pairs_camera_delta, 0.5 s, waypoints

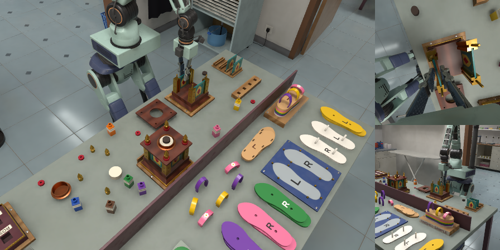R -17 -237 1328, -6 66 75, 74 54 -41, 19. Base. Camera 1746, 6 -66 -75

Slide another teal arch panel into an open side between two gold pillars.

position x=+11 y=-38 z=-33 | base forward=+0 left=+0 turn_left=+0.0
